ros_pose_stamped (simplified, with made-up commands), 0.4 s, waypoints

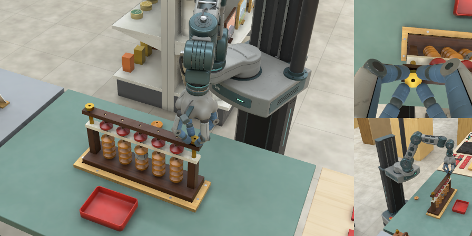R 548 210 227, 0 0 -100, -35 -94 0, 22, tips 0 -20 156, 21 0 156, 0 21 156, -21 0 155. Base. Camera 1262 828 1044, -56 -54 -62, -70 71 1
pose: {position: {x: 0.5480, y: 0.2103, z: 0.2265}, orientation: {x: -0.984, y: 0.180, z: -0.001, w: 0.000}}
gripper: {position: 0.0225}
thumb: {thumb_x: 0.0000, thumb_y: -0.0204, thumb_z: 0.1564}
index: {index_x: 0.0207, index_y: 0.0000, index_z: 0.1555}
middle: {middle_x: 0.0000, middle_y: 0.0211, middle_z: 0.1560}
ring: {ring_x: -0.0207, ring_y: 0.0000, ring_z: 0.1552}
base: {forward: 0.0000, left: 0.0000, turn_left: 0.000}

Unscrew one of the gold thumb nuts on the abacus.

pose: {position: {x: 0.5475, y: 0.2103, z: 0.2259}, orientation: {x: -0.960, y: -0.281, z: -0.001, w: 0.000}}
gripper: {position: 0.0052}
thumb: {thumb_x: 0.0000, thumb_y: -0.0153, thumb_z: 0.1543}
index: {index_x: 0.0140, index_y: 0.0000, index_z: 0.1524}
middle: {middle_x: 0.0000, middle_y: 0.0133, middle_z: 0.1527}
ring: {ring_x: -0.0140, ring_y: 0.0000, ring_z: 0.1530}
